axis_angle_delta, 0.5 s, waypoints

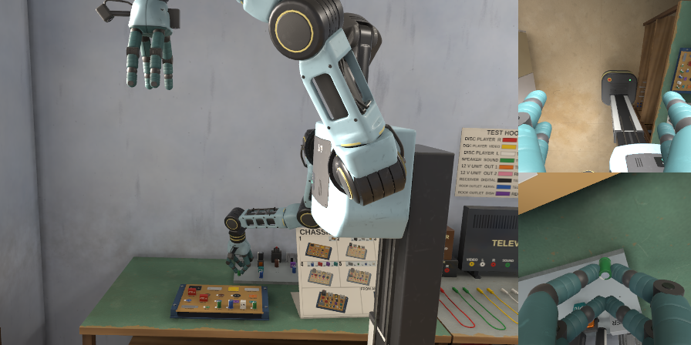R 292 -603 65, -10 -28 -95, 94 -34 0, 6, tips 19 -11 130, 19 12 130, -19 6 128, -19 -5 128. L 460 180 730, 0 0 -100, 0 -100 0, 112, tips 19 66 131, 19 -66 131, -19 -66 131, -19 66 131. Base. Camera 296 959 702, -4 -99 -17, -100 3 3

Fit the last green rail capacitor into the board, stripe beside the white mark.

right position: 3.1 5.3 0.5; rotation: 0.00 0.00 1.00 36.8; gripper: 0.0; thumb: 0.0 1.5 -0.7; index: 0.0 -2.4 -1.2; middle: 0.0 -1.6 -0.9; ring: 0.0 1.7 -1.0
left position: 0.0 0.0 0.0; rotation: -0.70 -0.70 -0.11 0.1
base: 0.0 0.0 0.0
